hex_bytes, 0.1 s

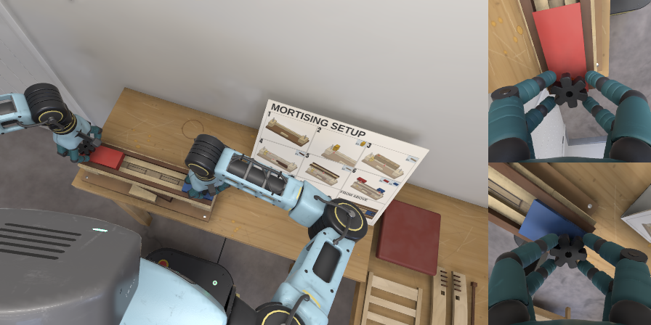R -29 831 251, 0 100 0, 95 0 31, 27, tips 19 -20 129, 19 23 130, -19 18 129, -19 -25 131. L -364 832 356, 0 100 1, -46 1 -89, 33, tips 19 25 131, 19 -23 130, -19 -25 131, -19 25 131. Base. Camera 1757, 8 93 36, 100 -8 0

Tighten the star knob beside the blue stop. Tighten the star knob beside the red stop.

8027FA7FE8047FA6639ED8007C98098008198018008458088007ED8008007FB7FC8007FF66396E800800800800800800800800800800800800800800800
